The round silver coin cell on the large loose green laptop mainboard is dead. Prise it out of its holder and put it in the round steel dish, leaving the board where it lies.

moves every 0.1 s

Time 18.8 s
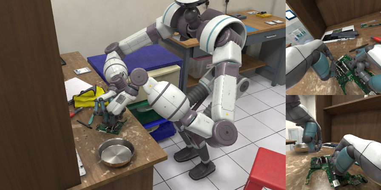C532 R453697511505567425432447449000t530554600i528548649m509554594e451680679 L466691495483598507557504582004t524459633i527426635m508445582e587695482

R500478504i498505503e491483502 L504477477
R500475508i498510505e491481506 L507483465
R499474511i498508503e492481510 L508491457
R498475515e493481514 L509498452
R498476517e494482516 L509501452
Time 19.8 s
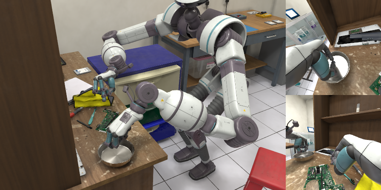C532 R451676526504567425432447449000t530554600i526559653m509554594e445664693 L474687454484598507557504582004t524460633i527426635m508445582e603684472

R498494509 L503504483
L502502491
hold
R500500500
hold
L500501501
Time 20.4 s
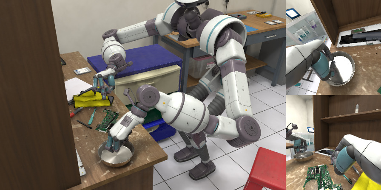C532 R451675528504567425432447449000t530554600i526559653m509554594e445662695 L475688451483598507557504582004t524460633i527426635m508445582e605683472

L498507502t500496498i501503499m500499499
L496513503
L497517503
L499518501
L500517500
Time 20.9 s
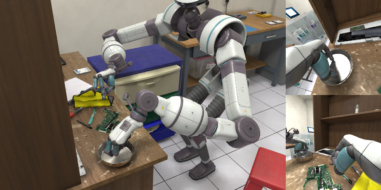C532 R451675528504567425432447449000t530554600i526559653m509554594e445662695 L474695452483598507557504582004t524459633i527425636m508444581e606686473

L500514500
L500510500
L500507500e502499499
L500504500
hold
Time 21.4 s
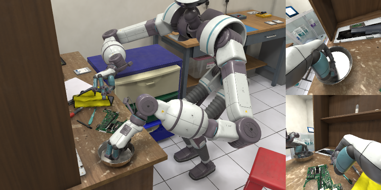C532 R451675528504567425432447449000t530554600i526559653m509554594e445662695 L474699452483598507557504582004t524459633i527425636m508444581e607687474

hold
Lt500498499i500502499
L500498500500500499500t500501500i500501500
L500493500i500499500
L500486500t500501500
L500478500t500502500i500497500m500500502
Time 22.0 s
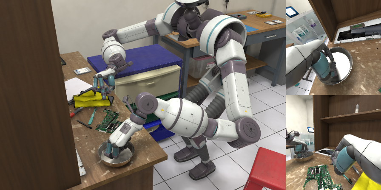C532 R451675528504567425432447449000t530554600i526559653m509554594e445662695 L474696452484598506557504582005t524460633i527425636m508444581e606686473

L500471500499500501500t500503500i499496500m500501506
L500467501496499503500m500500507
L501467501493498506500m500500507
L503471503490498508500m500501506
L504475504487497510500
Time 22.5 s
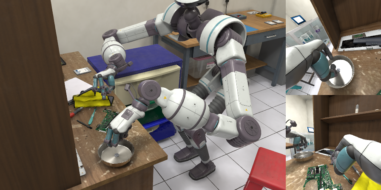C532 R451675528504567425432447449000t530554600i526559653m509554594e445662695 L474680452477597497555516582009t524463633i526421636m508445590e606683471

L504479506486497510500m500500502
L504480506486497510500m500500501e516501501
L505481506486497510500
L507482507486497511500
L508484509486497511500
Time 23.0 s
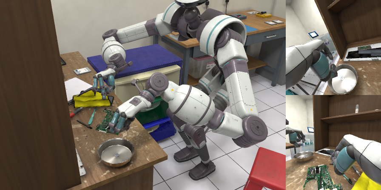C532 R451675528504567425432447449000t530554600i526559653m509554594e445662695 L476669454460587472544545578009t524463633i526421636m508446592e614684472

L508485509486497511500
L507488509487498509500
L506491508489498508500
L505494506492498506500
L503496504495499504500e505502502
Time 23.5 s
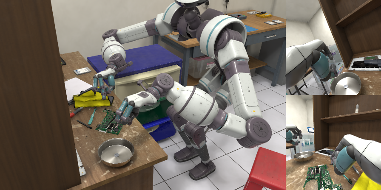C532 R451675528504567425432447449000t530554600i526559653m509554594e445662695 L479662457449573454533566568009t524463633i526421636m508446592e619688476

hold
hold
L500500500
hold
hold
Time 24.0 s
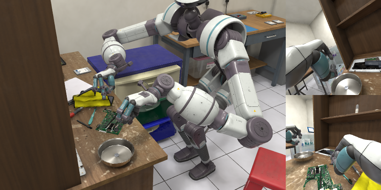C532 R451675528504567425432447449000t530554600i526559653m509554594e445662695 L480662458448571452532568566009t524463633i526421636m508446592e620688476

hold
hold
hold
hold
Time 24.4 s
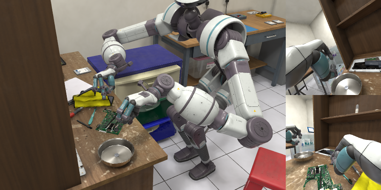C532 R451675528504567425432447449000t530554600i526559653m509554594e445662695 L480662458448571452532568566009t524463633i526421636m508446592e620688476

hold
hold
hold
hold
hold
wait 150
done
